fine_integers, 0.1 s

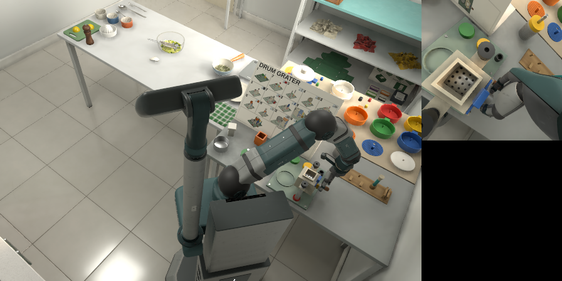R 118 -468 943, -38 48 -79, 50 -60 -62, 16, tips 16 26 124, 17 68 126, 7 45 63. Base. Camera -472 266 2150, 60 -19 -78, -21 -98 7
11768,-46807,94341,-23511,-8454,2761,1561,1583,2564,12399,1699,6777,12572,660,4473,6303,0,0,0

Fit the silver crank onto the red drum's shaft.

11764,-46815,94332,-23499,-8453,2776,1658,1601,2493,12406,1702,6880,12573,658,4480,6302,-1,0,-3
